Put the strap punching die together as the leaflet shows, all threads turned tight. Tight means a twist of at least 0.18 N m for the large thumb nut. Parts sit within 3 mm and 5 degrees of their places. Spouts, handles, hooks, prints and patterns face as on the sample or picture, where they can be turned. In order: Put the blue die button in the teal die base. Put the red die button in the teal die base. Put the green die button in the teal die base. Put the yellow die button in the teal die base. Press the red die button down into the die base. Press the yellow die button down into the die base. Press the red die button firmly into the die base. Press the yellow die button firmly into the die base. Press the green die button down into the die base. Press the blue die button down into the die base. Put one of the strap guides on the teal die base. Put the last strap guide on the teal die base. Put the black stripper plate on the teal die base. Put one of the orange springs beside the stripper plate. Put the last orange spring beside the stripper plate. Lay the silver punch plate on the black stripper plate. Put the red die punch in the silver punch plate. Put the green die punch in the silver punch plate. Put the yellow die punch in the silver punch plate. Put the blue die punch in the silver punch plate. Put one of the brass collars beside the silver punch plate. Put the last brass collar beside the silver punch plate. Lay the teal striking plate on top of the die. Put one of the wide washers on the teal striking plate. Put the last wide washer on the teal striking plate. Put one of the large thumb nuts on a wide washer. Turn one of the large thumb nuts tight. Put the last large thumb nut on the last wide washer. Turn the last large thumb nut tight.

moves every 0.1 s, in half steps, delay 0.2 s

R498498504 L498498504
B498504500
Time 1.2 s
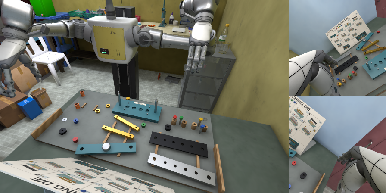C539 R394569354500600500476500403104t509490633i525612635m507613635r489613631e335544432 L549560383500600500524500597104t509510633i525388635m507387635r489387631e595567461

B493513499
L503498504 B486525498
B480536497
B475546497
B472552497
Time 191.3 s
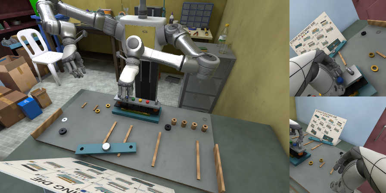C539 R418591412533594491490494401030t515528634i526574635m507574636r489543571e352522508 L480603379501600496526503596030t514474634i526428635m507428635r489457566e574572402

hold
R511502496501502503500 L501494503r500500501
R523512484502502505500 L501488503
R543524469504504511500 L506476501
R562536456506508516500 L512462497
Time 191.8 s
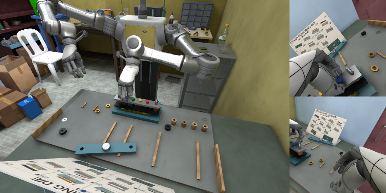C539 R419591411533594491489494401030t515528634i526574635m507574636r489543571e352522506 L480602379501600496526503596024t515470634i525429635m507429635r489457571e574572402

R575542447507510519500e566480363 L535460496500502504500e538474504
R580546442506512520500e581486359 L567470494503504508500
R582548443505512522500e593496362 L595480491504504511500
R583548444507510523500e603506369 L609486489504506511500
R579546444506510520500e608512382 L613490489504506511500
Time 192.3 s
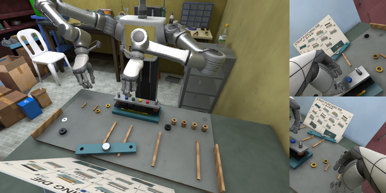C539 R433601400520598495483498401030t515528634i526574635m507574636r489543571e366518478 L487595378499600497528503596024t515470634i525429635m507429635r489457571e582567404

R571544447505510518500 L613492489503506512500
R554540459504508515500 L613490489503506512500
R532536478502504510500 L612488488504506511500
R514526493500502504500 L609488489504506511500
R500512500 L609490489503506512500
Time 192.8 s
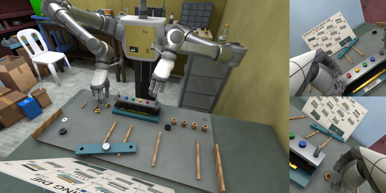C539 R452614386502600500474500403030t515528634i526574635m507574636r489543571e391521451 L516592375488599500532504595024t515469634i525429635m507429635r489457571e615564423

L612490488503506512500e570432605
L613490489504506511500
L612490488506504511500
R499500502 L612490488506504511500
L607488488503504512500
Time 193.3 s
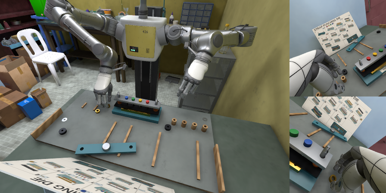C539 R454617384500600500474500404030t515528634i526574635m507574636r489543571e395523448 L546590372477597504538505592024t515469634i525429635m507429635r489457571e636547451

L600490489502506510500
L576498493501504507500
L546512497
L520516500502502501500
L505508503
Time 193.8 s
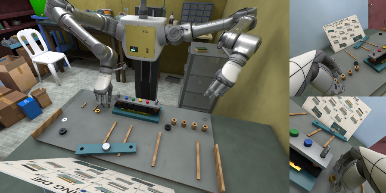C539 R454618384500600500474500404030t515528634i526574635m507574636r489543571e395523447 L573588369467594508541506591024t515469634i525429635m507429635r489457571e639532467

hold
hold
hold
hold
hold
R496498503 L494498504
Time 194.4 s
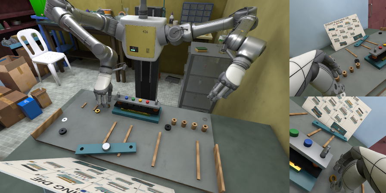C539 R454618384500600500474500404030t515528634i526574635m507574636r489543571e395523447 L576591369467594509542506591024t515469634i525429635m507429635r489457571e639532467

hold
hold
hold
R499508502
R499516502
R498518504 L498498504
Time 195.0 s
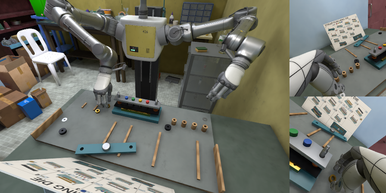C539 R454618384500600500474500404030t515528634i526574635m507574636r489543571e395523448 L575591369467594509542506591024t515469634i525429635m507429635r489457571e639532467

R498514504
R498508504
hold
R499500502
hold
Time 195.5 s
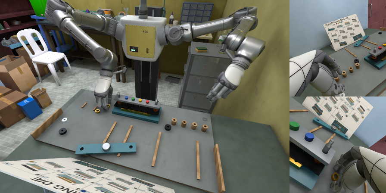C539 R454622384500600500474500404030t515528634i526574635m507574636r489543571e395526446 L575591369467594509542506591024t515469634i525429635m507429635r489457571e639532467

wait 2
Rt501504500i500497500m500496500
Rt501505500i500496500m500495500
Ri500495500m500494500
Rt501506500i500495500m500494500
Rt501506500i500495500m500494500
Ri500495500m500494500
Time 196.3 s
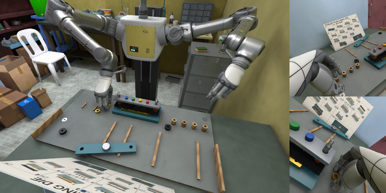C539 R454621385500600500474500404023t515530635i526569635m507568636r489543571e395526446 L575591369467594509542506591024t515469634i525429635m507429635r489457571e639532467

Rt501508499i500495500m500494499
Rt501509499i500495500m500494499
Rt501505499i500499500m500499500
Rt501510498i499498499m500498499r500500499
Rt502514496i499497498m500496497r500500497
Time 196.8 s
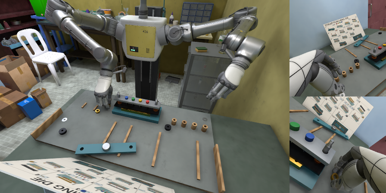C539 R454621385500600500474500403015t515532636i526563636m507562636r489543571e395526446 L575591369467594509542506591024t515469634i525429635m507429635r489457571e639532467

Rt502513496
R497500501t502514497i499495499m500494498r500500497
R497496501t501513497i499494499r500500497
R499482502t501512497r500500497
R499460502
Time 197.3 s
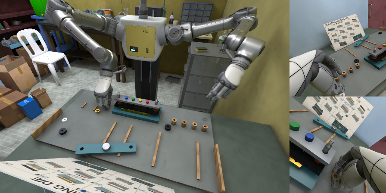C539 R454621384500600500474500403014t516534635i526564635m507562635r489543568e395526446 L575591369467594509542506591024t515469634i525429635m507429635r489457571e639532467

R498430504t501512497r500501497
R498404504
R513398501
R532404497t501512497r500501497e524454511
R554424492e545464494
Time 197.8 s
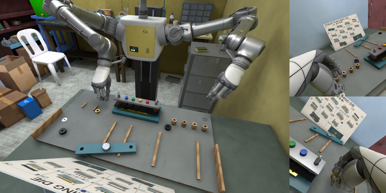C539 R454605384500600500474500404013t516534635i526564636m507562636r489544564e393518451 L575591369467594509542506591024t515469634i525429635m507429635r489457571e639532467

R573450490e558480479
R569478490t501512497r500501499e554496474
R542502495e539506478
R518510500
hold
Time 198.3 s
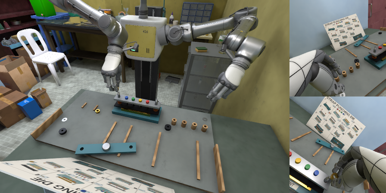C539 R469592382500600500474500404013t516534635i526564636m507562636r489546561e404510449 L575591369467594509542506591024t515469634i525429635m507429635r489457571e639532467

R498500504
hold
hold
R497504501
R496510500
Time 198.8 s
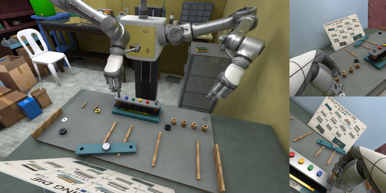C539 R470593382500600500474500404013t516534635i526564636m507562636r489546560e406511448 L575591369467594509542506591024t515469634i525429635m507429635r489457571e639532467

R495512502
R496512503
R498512504
R499510502
R499508502
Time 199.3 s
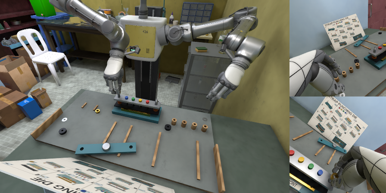C539 R470596382500600500474500404013t516534635i526564636m507562636r489546560e406512447 L575591369467594509542506591024t515469634i525429635m507429635r489457571e639532467

R498508504
R498514504
R498520504
R499518502
R499512502
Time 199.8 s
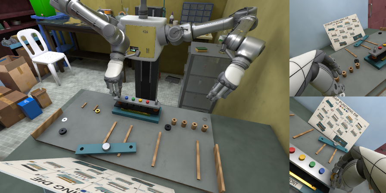C539 R470600382500600500474500404013t516534635i526564636m507562636r489546560e406514446 L575591369467594509542506591024t515469634i525429635m507429635r489457571e639532467

R499506502
hold
hold
Rt501506499i499497499m500497499
Rt500499500i500499500m500499500
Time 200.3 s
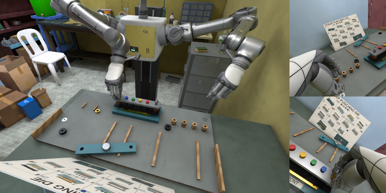C539 R470602382500600500474500404013t516534635i526564636m507562636r489546560e407515445 L575591369467594509542506591024t515469634i525429635m507429635r489457571e639532467

Ri500501500m500501500
hold
Rt500500499i500502500m500502500
R498498504i500502500m500502500
Rt499496500i500505500m500506500r500500501
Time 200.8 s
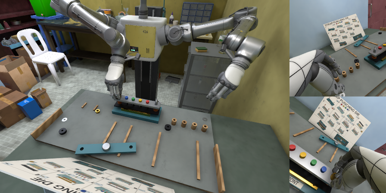C539 R470602382500600500474500404016t515532635i526565636m507563636r489546560e407515445 L575591369467594509542506591024t515469634i525429635m507429635r489457571e639532467

Rt499494499i500507499m500511499r500498505
Ri500507499r500499506
Rt500498500m500505500r500499506
Rt500501500r500499506
Ri499500500
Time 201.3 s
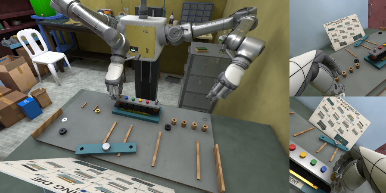C539 R470602382500600500474500404031t515526634i526573635m507574635r489545565e407515445 L575591369467594509542506591024t515469634i525429635m507429635r489457571e639532467

Rr500499503
hold
R499494502
R499488502
R496478503
R495464502
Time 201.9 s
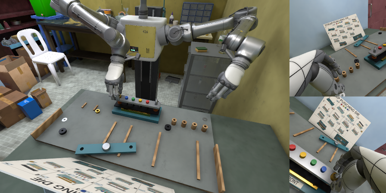C539 R470602382500600500474500404030t515528634i525573635m507574636r489543571e407515445 L575591369467594509542506591024t515469634i525429635m507429635r489457571e639532467

R487464500
R473476496
R458502491
R442532488
R432552486
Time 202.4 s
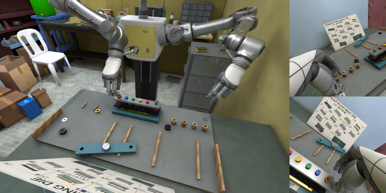C539 R468595381500600500474500404030t515528634i525573635m507574636r489543571e404513448 L575591369467594509542506591024t515469634i525429635m507429635r489457571e639532467

R428560484
R430558485e466536502
R432558486e468536503
R446550488e476534500
R468542494
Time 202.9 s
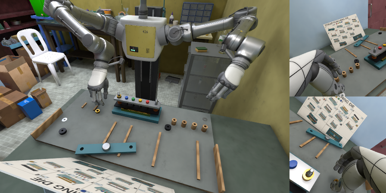C539 R450608376500600500474500404030t515528634i525573635m507574636r489543571e393521449 L575591369467594509542506591024t515469634i525429635m507429635r489457571e639532467

R485528500
R496512503
hold
hold
hold
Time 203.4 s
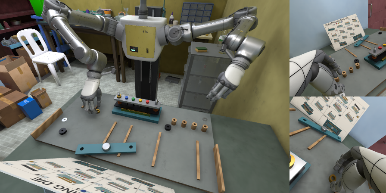C539 R442618374500600500474500404030t515528634i525573635m507574636r489543571e390526449 L575591369467594509542506591024t515469634i525429635m507429635r489457571e639532467

R498506504
R498516504
R499518502
R499516502
hold
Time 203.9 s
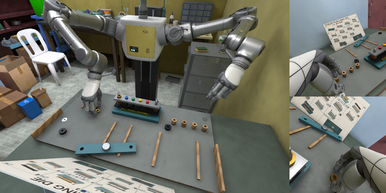C539 R442620374500600500474500404030t515528634i525573635m507574636r489543571e390527449 L575591369467594509542506591024t515469634i525429635m507429635r489457571e639532467

R498502504
hold
Rm499500499
Rt500502500m499497499
Rt501505500i500496500m500494500
Rm500496500
Rt501505500m500496500
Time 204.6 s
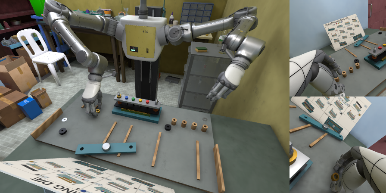C539 R443622374500600500474500404029t515528634i525573635m507573635r489543571e390529448 L575591369467594509542506591024t515469634i525429635m507429635r489457571e639532467

Rt501505500i500496500m500495500
Rt501506500i500496500
Rt501507499i500496500m500495500
Rt501508499i500496500m500495500
Rt501505499i500496500m500495500
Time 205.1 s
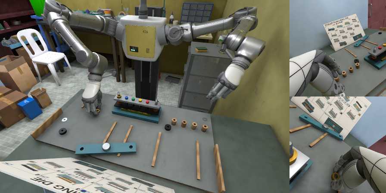C539 R443621374500600500474500404019t515531635i525567635m507565635r489543571e390528448 L575591369467594509542506591024t515469634i525429635m507429635r489457571e639532467

Ri501500500m500499499
Rt501509497i500499499m500498498r500500499
Rt501512497i499498499m500497498r500500497
Rt501511497i499497499
R499496502t501510498i499496499m500495498r500500497
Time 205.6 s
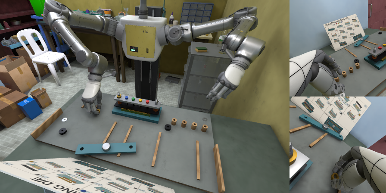C539 R443621374500600500474500404015t516533635i526565635m507563636r489543571e390529448 L575591369467594509542506591024t515469634i525429635m507429635r489457571e639532467

R499492502t501509498r500500497
R499474502t501509498r500500497
R498452504t501509498r500501497
R503426504
R511408501t501509498r500501497
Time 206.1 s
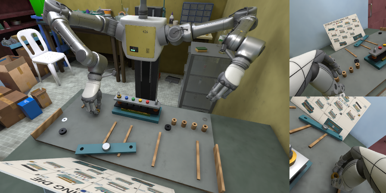C539 R442619374500600500474500404014t516535635i526566635m507564635r489543566e390527449 L575591369467594509542506591024t515469634i525429635m507429635r489457571e639532467

R531406499
R554420499
R579442497t501509497r500501498e558470479
R593466495e572480469
R600482494
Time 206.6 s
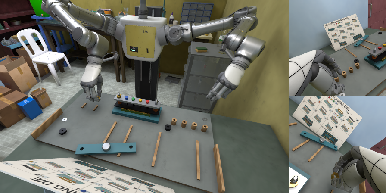C539 R449598374500600500474500404014t516535635i526566635m507564635r489545562e393517452 L575591369467594509542506591024t515469634i525429635m507429635r489457571e639532467

R600488494
R599490495498500499500
R601490496
R601492496
R602492494
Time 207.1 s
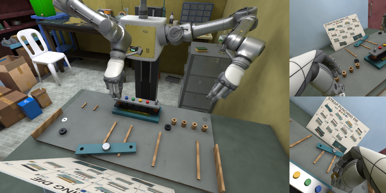C539 R475593372500600500474500404014t516535634i526566635m507564635r489546561e413514444 L575591369467594509542506591024t515469634i525429635m507429635r489457571e639532467

R602490494
R599490495
R590494496
R579496497
R553506500
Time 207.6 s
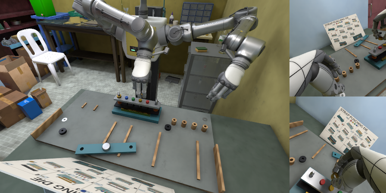C539 R503591370500600500473500404014t516535634i526566635m507564635r489546561e437517438 L575591369467594509542506591024t515469634i525429635m507429635r489457571e639532467

R526514501
R506512501
hold
hold
hold
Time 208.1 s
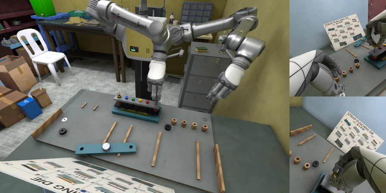C539 R516593369500600500474500404014t516535634i526566635m507564635r489546561e448520437 L575591369467594509542506591024t515469634i525429635m507429635r489457571e639532467

R497502505
R497510505
R496514505
R496514503
R498510504
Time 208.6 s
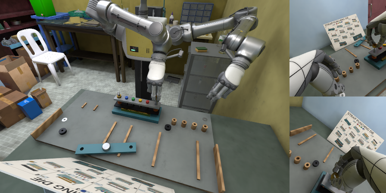C539 R516594370500600500474500404014t516535634i526566635m507564635r489546561e448521437 L575591369467594509542506591024t515469634i525429635m507429635r489457571e639532467

R500508504
R498506504
R498508504
R498514504
R499520502t501508498i499495498r500501500
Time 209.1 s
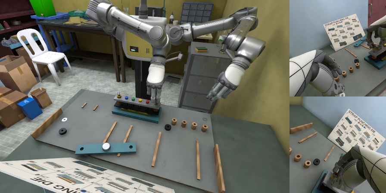C539 R515597370500600500474500404014t516535634i526566635m507564635r489546561e448522436 L575591369467594509542506591024t515469634i525429635m507429635r489457571e639532467

R499518502
R498512504
hold
R498500504
hold
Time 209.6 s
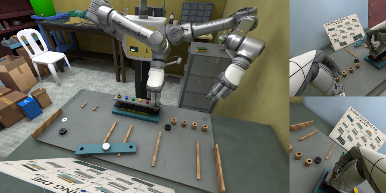C539 R515602370500600500474500404014t516535634i525565635m507563635r489546561e449524436 L575591369467594509542506591024t515469634i525429635m507429635r489457571e639532467

hold
Rt500504499i500498500m500497499 Lt500503500i500497500m500497500
Rt500501500i500499500m500499500 Lt499507500i500493500m500493500
Rt500499500i500501500m500501500 Lt498510500i500490500m500490500
Lt498510500i500490500m500490500
Rt500499500i500502500m500501500
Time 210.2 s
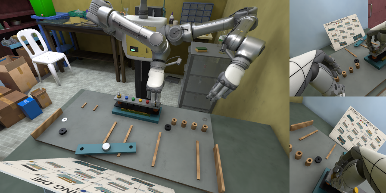C539 R515602370500600500474500404015t516534635i526566635m507564636r489547561e449525436 L575591369467594509542506591030t515472634i525426635m507427635r489457571e639532467

Rm500502500
Rt499495500i500505500m500506500
Rt499494500i500507500m500509500r500498505
Rt499496499i500505500r500497507
Rr500497507
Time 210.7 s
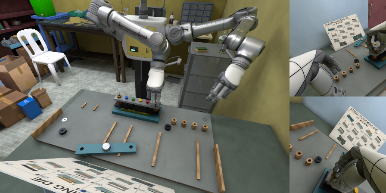C539 R515602370500600500474500404020t515532635i526568635m507567636r489547561e449525436 L575591369467594509542506591049t513482635i525416635m507417635r489457571e639532467

Rr500499506
hold
Rr500500503
hold
R499494502
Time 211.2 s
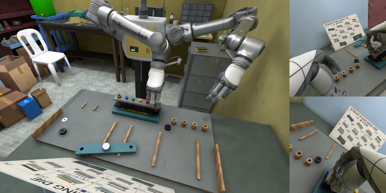C539 R515602370500600500474500404030t515528634i526573635m507574636r489543570e449525436 L575591369467594509542506591049t513482635i525416635m507417635r489457571e639532467

R499488502
R496474505 L487500499500498500500
R492456507 L469502490499496497500
R476448513499498497500 L445508481500494496500
R450452523498498495500e442460515 L420514472499490493500
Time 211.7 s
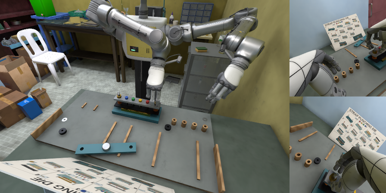C539 R515599370500600500474500404030t515528634i526573635m507574636r489543571e448523436 L573591368467594509541505591049t513482635i525416635m507417635r489457571e639532466

R422466534497496492500e414458519 L403516466500488491500
R403482543498496490500 L398516463498488490500
R396492549498494490500 L396516463498486490500
R393496550498494490500 L398518463498486490500
R395496550498496490500 L399518462498488490500e426558404
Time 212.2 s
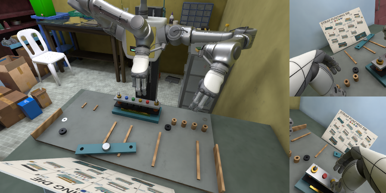C539 R498590377507600497477498403030t515528634i526573635m507574636r489543571e429513441 L552595359474596506532503595049t513482635i525416635m507417635r489457571e635552448

R395496550498496490500 L401518463498488490500e417548408
R393496550498494490500 L400518464498488490500
R393496550498494490500e388506565 L398518463498488490500
R394496548498494490500e393506574 L399518462498488490500
R396496549498494490500 L401520463498486490500
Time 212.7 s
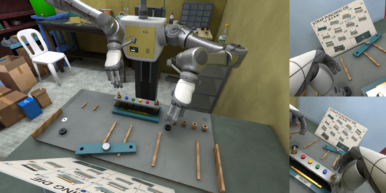C539 R470589389516599494482497402030t515528634i526573635m507574636r489543571e397510454 L525601348481598503521501598049t513482635i525416635m507417635r489457571e616567423

R395496550498496490500 L401520463500486491500
R393496550497496492500 L399518462498488490500
R396496549498494490500 L401520463498488490500
R396496549498494490500e424532610 L401520463498488490500
R399496546498494490500e437530612 L401520461498488490500
